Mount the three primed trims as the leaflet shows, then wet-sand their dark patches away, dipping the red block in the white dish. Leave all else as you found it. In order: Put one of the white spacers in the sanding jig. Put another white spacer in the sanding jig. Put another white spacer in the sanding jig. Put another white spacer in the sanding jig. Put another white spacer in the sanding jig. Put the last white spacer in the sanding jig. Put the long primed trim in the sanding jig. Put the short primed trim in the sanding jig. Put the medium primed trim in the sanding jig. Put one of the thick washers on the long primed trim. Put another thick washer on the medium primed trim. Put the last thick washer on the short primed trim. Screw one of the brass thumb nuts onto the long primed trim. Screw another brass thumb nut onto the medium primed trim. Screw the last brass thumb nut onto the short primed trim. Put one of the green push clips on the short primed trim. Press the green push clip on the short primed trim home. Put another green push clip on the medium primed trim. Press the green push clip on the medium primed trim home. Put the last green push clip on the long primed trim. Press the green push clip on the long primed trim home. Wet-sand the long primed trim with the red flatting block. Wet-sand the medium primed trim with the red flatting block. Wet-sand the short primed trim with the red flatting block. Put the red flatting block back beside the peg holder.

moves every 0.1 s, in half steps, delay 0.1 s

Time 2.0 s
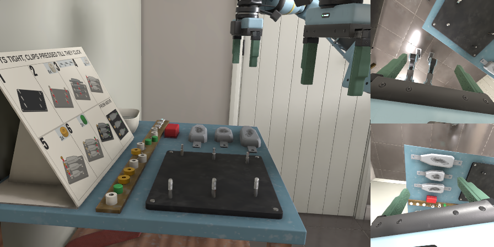C515 R543518501499600499527499404110e611479534 L560519388500600500473500596110e592482321

hold
B505502498
B516507491
B531512484
B543517478
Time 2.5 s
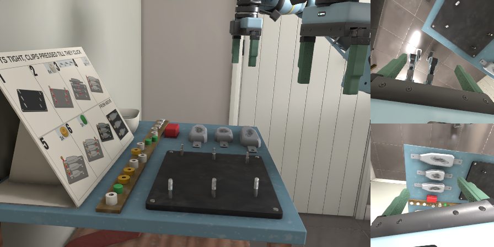C515 R542518501499600499525499403110e610479532 L557519388499600500475500597110e589482320

B549519475
B548519474
B541516478
B529512484
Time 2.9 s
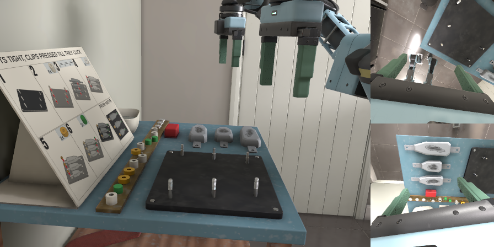C515 R530518496499600499518500402110e602479523 L536519382500600500482500598110e565482313

B515506492
hold
hold
hold
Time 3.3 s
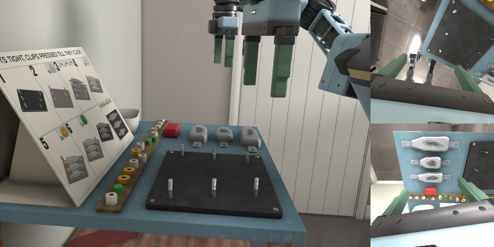C515 R527518495499600499516500401110e598479520 L531519381500600500484500599110e555482311

hold
hold
hold
hold
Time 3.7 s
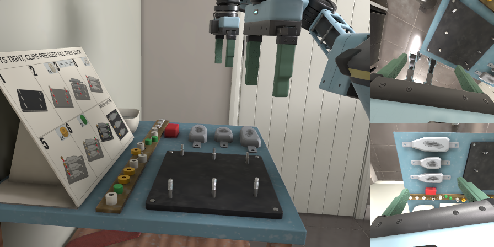C515 R527518495499600499516499401110e599479520 L531519381500600500484500599110e555482311

hold
R500502500
R501504504498500501500
R500506507497502502500
R501510509494502502500
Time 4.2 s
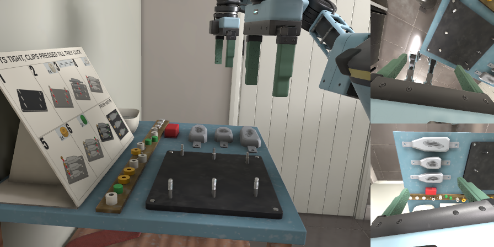C515 R527519496499600499516499401110e599480521 L531519381500600500484500599110e555482311

R502516511494502502500
R502518513492502503500
R499522513491500504500
R498526511489500502500
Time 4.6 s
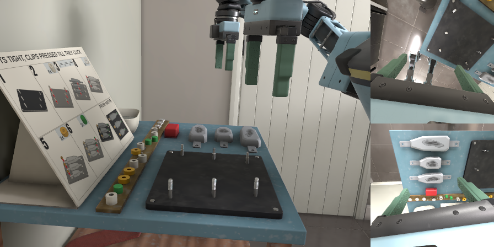C515 R527523499496600492515493401110e601487524 L531519381500600500484500599110e555482311

R496532508488500503500
R492534503486498505500e499554520
R489536498486496505500e491558518
R487540492488496503500e488556515
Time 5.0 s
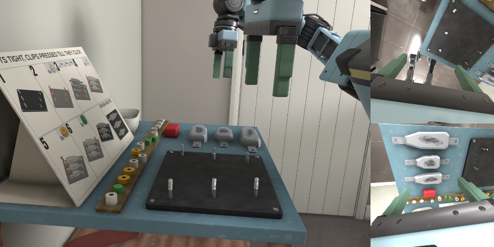C515 R526529499494598483516484403110e601495528 L531519381500600500484500599110e555482311

R484540484488494503500e482560512
R482540476487490502500e475560510
R478538471487488502500e470558506
R475534464489488502500e465554502
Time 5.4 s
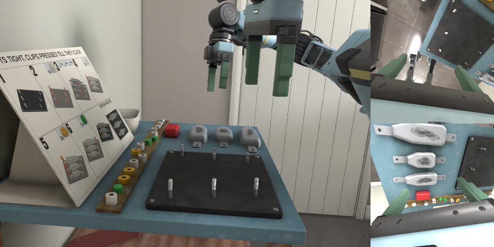C515 R522539495493596472524474406110e596511531 L531519381500600500484500599110e555482311

R476530458491486501500e462546497
R477526452493484500500e458540495
R478522450496484501500e454534490 Le501498502
R480518449497482499500e452528489
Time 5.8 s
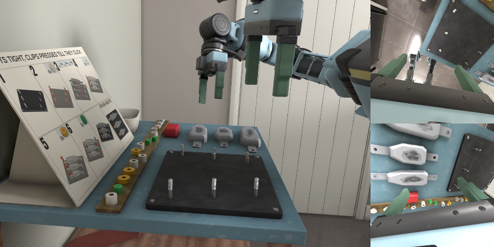C515 R517544486496594466533469411110e589518530 L531519381500600500484500599110e555482311

R480512446500480500500e449518486
R481508447502480499500e450510483
R482502449503480501500e452504482
R484500451506480501500e453496481
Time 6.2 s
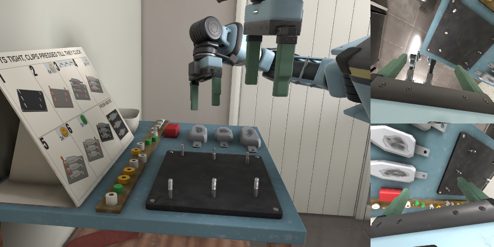C515 R512547473502594467547470417110e575523525 L531519381500600500484500599110e555482311

R486496454508482502500e454490478
R487490456511482502500e457482479
R488490460511482502500e457478476
R488488465512484504500e459476475
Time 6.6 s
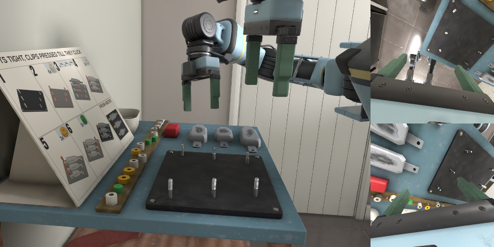C515 R510545464504596474558476422110e567520522 L531519381500600500484500599110e555482311

R490486468514486503500e465474477
R494484473515488504500e471470479 Le500500500
R493484478515488504500e477470480
R493486483512490504500e479472480
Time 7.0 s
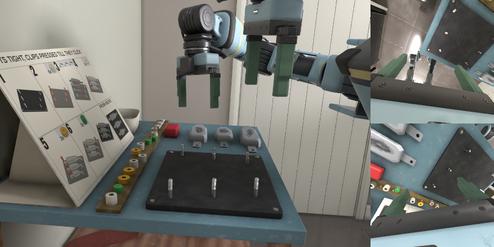C515 R508542458504599485566486426110e560514516 L531519381500600500484500599110e555482311

R493486486512492504500e482470481
R495486489512494504500e487472485
R496486491511494505500e492474488
R497488495509496503500e493480490
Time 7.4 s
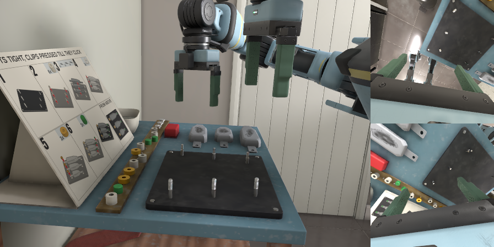C515 R506539455501600496571496430110e555507512 L531519381500600500484500599110e555482311

R498492497508496502500e493484490
R498494497
R499496498503500501500
hold
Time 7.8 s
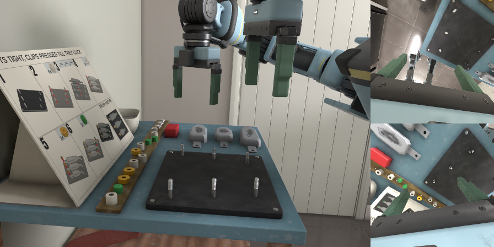C515 R506537454500600500572500431110e554504510 L531519381500600500484500599110e555482311

hold
R489504481500496500460 L498504479
R478508460500490500460 L497510456
R465512434500486500460 L492516428
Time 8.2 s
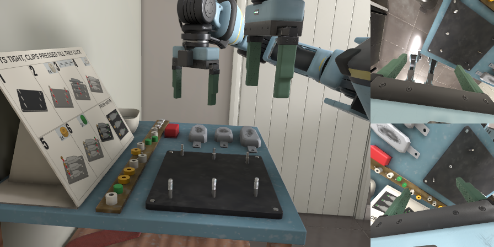C515 R504538450500600500575500433090e551504507 L531520377500600500484500599110e556483307

R457514418498482501460e449486438 L490520410
R452518412498478501460 L490520400
R451516413500474500469 L493520401
R451518413500474500500 L492520402e533522420
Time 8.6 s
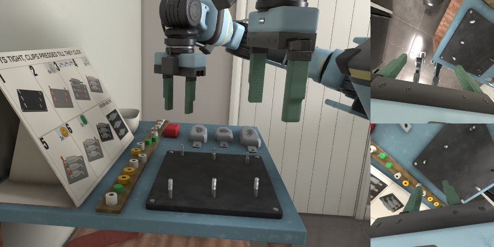C515 R493541431501600500585499447032e539502492 L529524356500600500484500599110e560489288

R452518412499474503500 L490520400e536520425
R452516412499474503500 L492520402e537526429
R451516413498474501500 L492522402e537528437
R451518413498474501500 L491522405e538526443
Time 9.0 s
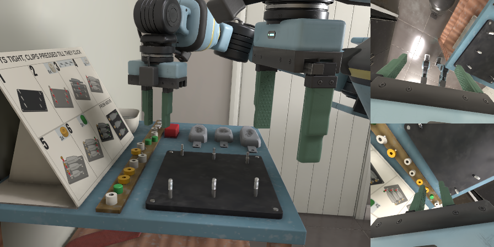C515 R483545412500600499593499464030e530503472 L527529334500600500484500599110e568494273

R451518413499474503500 L492518414e540520449
R453522413499474503500 L494512434e530518463
R454530418501476502500 L497508456e519512478
R459546429501478502500 L498504479
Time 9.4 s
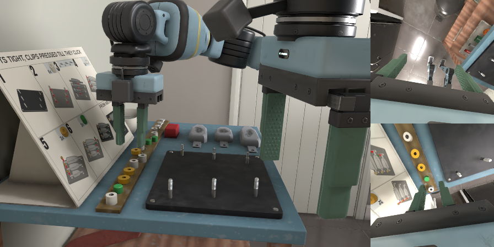C515 R472550393500600500599500483030e526506448 L526532319500600501484499599110e575498264

R466558443498482501500 L498502494
R480554470498490501500
R493540490499496503500
R497520499499498503500
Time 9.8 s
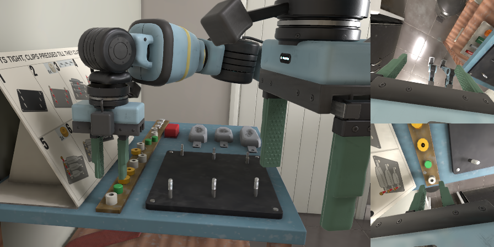C515 R468561384500600499600500492030e526511436 L526533319500600500484500599110e575498264

hold
hold
hold
R500518500
R502536499501500497500
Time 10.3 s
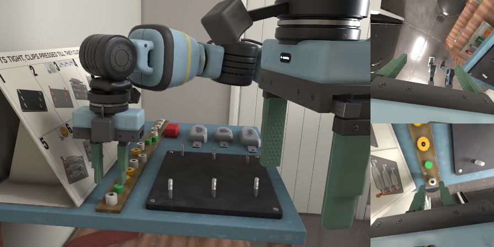C515 R468562384499600499600501493030e526513436 L526532319500600500484500599110e575498264

R502540499 L500500500
R500532500
R498518501
hold
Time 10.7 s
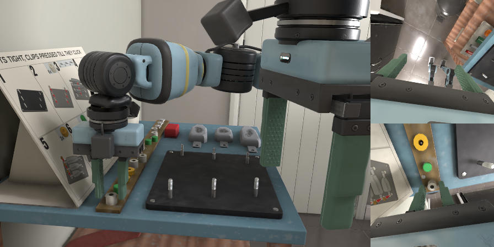C515 R468570384501600499600499493030e526517436 L526532319500600500484500599110e575498264

hold
R502500499500500500470
hold
hold
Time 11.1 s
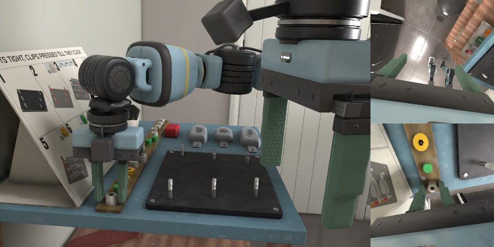C515 R468571384501600499600499493020e526517436 L526532319500600500484500599110e575498264

hold
R500496500
R500480500
R503462501
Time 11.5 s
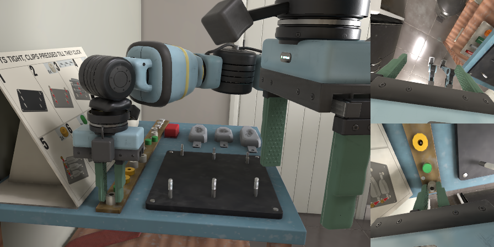C515 R468570384501600499600499493019e526517436 L526532319500600500484500599110e575498264

R519442504e499460520
R537434509
R559450513
R578478515
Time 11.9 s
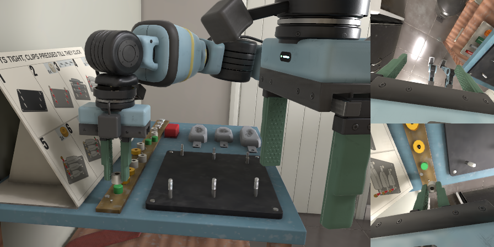C515 R474557385500600499600500493019e526509445 L526532319500600500484500599110e575498264

R583492516e502486574
R582500514
R563508511
R535514505
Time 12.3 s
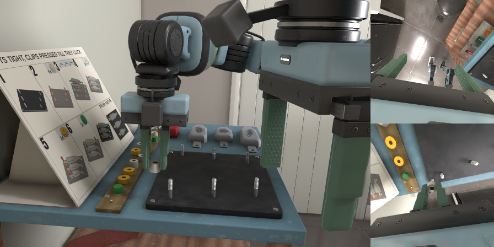C515 R489556388500600499600500493019e526507457 L526533319500600500484500599110e575499264

R516514502
hold
hold
R500510500
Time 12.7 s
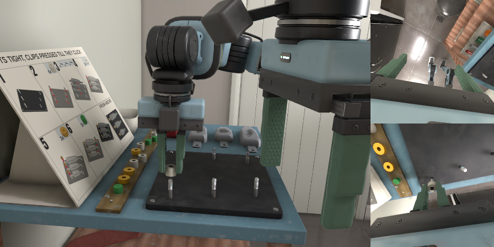C515 R494558389500600499600500493019e526508460 L526532319500600500484500599110e575498264

R499522498
R499532498
R500536500
R500540500
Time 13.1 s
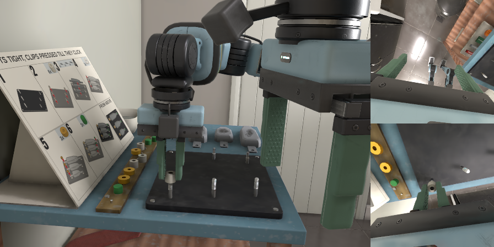C515 R494562389500600499600500493019e526510460 L526532319500600500484500599110e575498264

R500536500
R500522500
R498508501501500502511
hold
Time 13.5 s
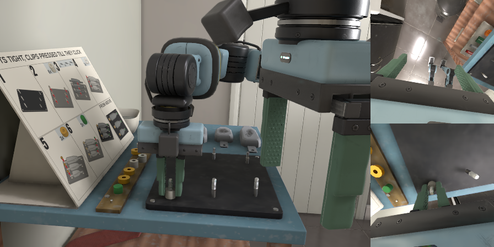C515 R494569389500600499600500493019e526514460 L526532319500600500484500599110e575498264

hold
hold
R502496499
R502478499e502484499
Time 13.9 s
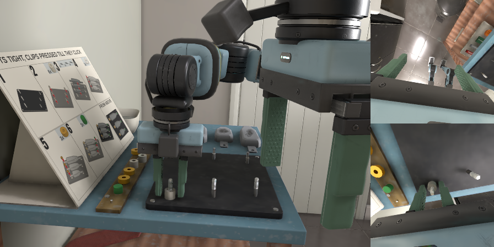C515 R494569389500600500600500493030e526514460 L526532319500600500484500599110e575498264

R498458504e504472502
R484448526
R468454553
R455470576
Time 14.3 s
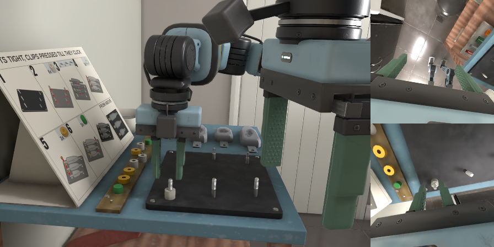C515 R491559395500600500600500493030e527509463 L526532319500600500484500599110e575498264

R448490588
R445498590500502500500e510500544
R447502589e510498539
R447504586
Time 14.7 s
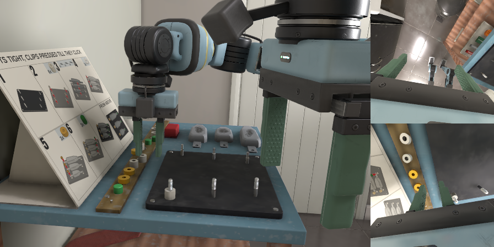C515 R480558412500600499600500492030e528509471 L526532319500600500484500599110e575498264

R451510581
R468516556
R485526527
R494518509
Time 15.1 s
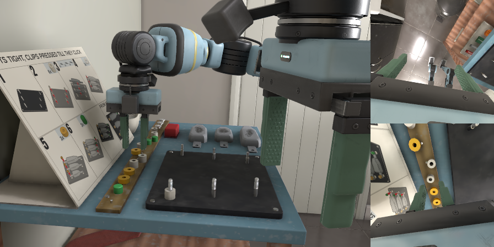C515 R472562427500600499600500492030e530512477 L526532319500600500484500599110e575499264

hold
hold
hold
R499518498
R499536498
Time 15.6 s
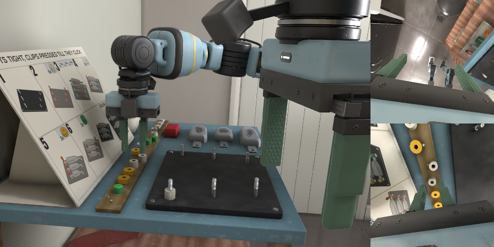C515 R471562427500600500600500492030e530512477 L526532319500600500484500599110e575499264

R500540500
R501530502
R500516500
R500504500
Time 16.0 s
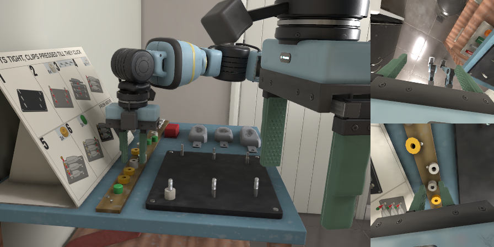C515 R471570427500600500600500492030e530516478 L526532319500600500484500599110e575499264

hold
R500500500500500500470
hold
hold
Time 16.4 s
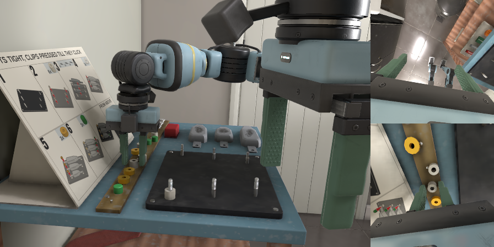C515 R471570427500600500600500492021e530516478 L526532319500600500484500599110e575499264

hold
R500496500
R500478500
R503456498
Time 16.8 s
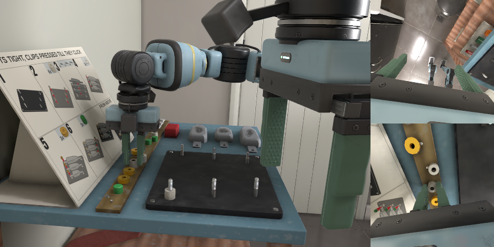C515 R471568427500600500600500492019e530516478 L526532319500600500484500599110e575499264

R521438481
R543434464e506462501
R562454449e504470502
R577480438e503486501
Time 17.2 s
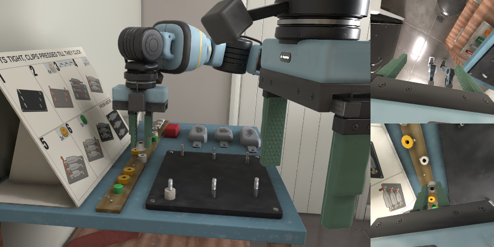C515 R478556422499600500600501492019e530511478 L526532319500600500484500599110e575499264

R581498433e500490493
R579498432
R582500432
R582498432
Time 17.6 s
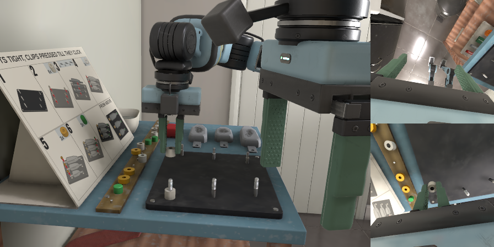C515 R498556405499600500600501492019e530507475 L526532319500600500484500599110e575499264

R579502435
R572506439
R553512457e494494473
R529514475
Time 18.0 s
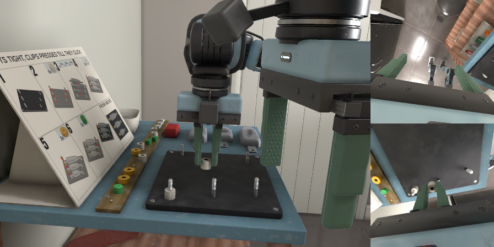C515 R512556393499600500600501492019e529507470 L526532319500600500484500599110e575499264

R510510490
R503506498
hold
hold
R500510500
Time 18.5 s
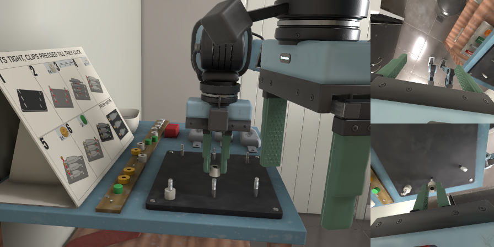C515 R514558391500600500600500492019e528507468 L526532319500600500484500599110e575499264

R498522501
R498532501
R500536500
R500538500
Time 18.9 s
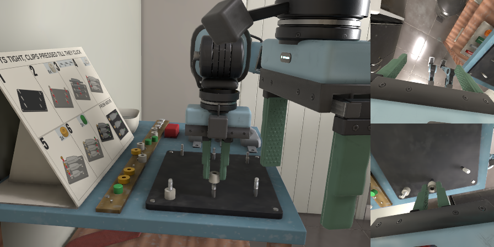C515 R514563391500600500600500492019e527510468 L526532319500600500484500599110e575499264

R500534500
R500522500
R500508500500500500511
hold
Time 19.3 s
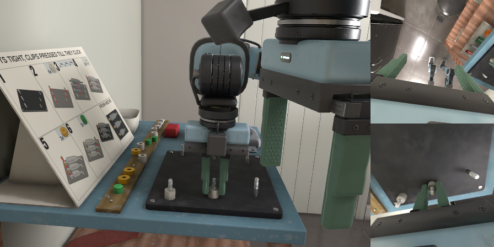C515 R514569391500600500600500492019e527513468 L526532319500600500484500599110e575499264

R500500500
hold
R500498500
R500482500
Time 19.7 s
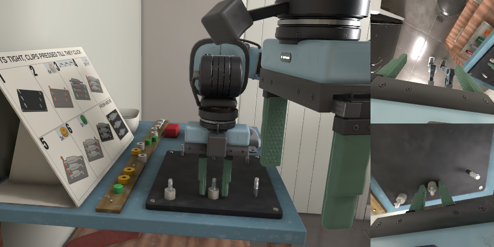C515 R514569391500600500600500492030e527513468 L526532319500600500484500599110e575499264

R498462504e504474502
R485450517
R469448536
R452466554
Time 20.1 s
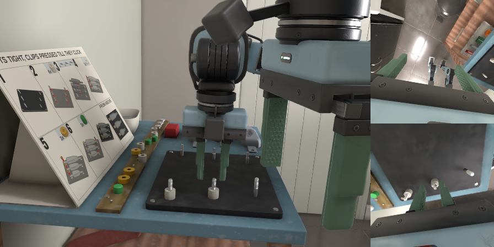C515 R511560395500600500600500492030e529508471 L526532319500600500484500599110e575499264

R441488566
R437500574
R437500574e515504540
R436500573e514502534
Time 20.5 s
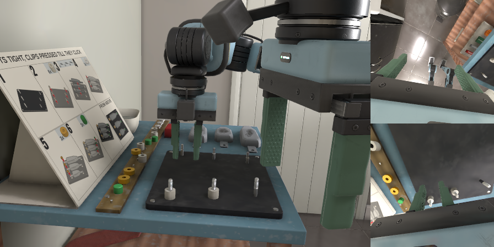C515 R497558411500600500600500492030e532509480 L526532319500600500484500599110e575499264

R436500573e512504528
R437500574e508506523
R437500571e507506517
R439506568e505508511
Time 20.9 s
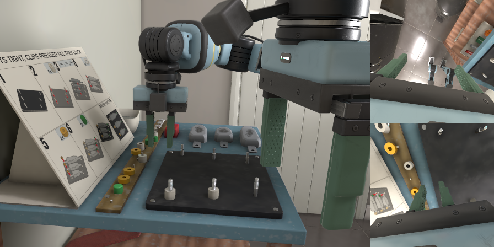C515 R483558427500600499600500492030e534510485 L526532319500600500484500599110e575499264

R447512560e503508508
R465518541
R483524521
R494516506
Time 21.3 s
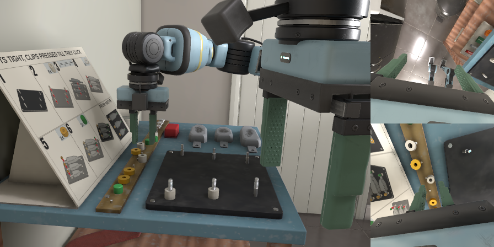C515 R475561436500600499600500492030e534512486 L526532319500600500484500599110e575499264

hold
hold
hold
R500518500
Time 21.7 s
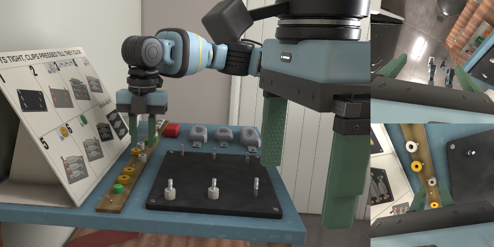C515 R475562436500600500600500492030e534513486 L526532319500600500484500599110e575499264

R498536501
R498538501
R499530498
R501516497
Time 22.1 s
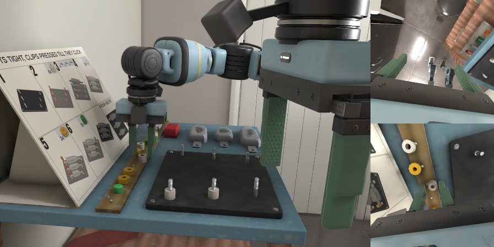C515 R475569436500600500600500492030e534516487 L526532319500600500484500599110e575499264

R502506499
hold
R498500501500500500470
hold
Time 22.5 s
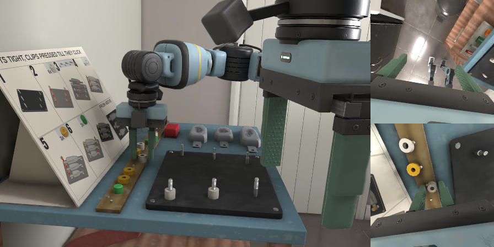C515 R475570436500600500600500492024e534517487 L526532319500600500484500599110e575499264

R500500500
hold
R500496500
R500480500
R503458498
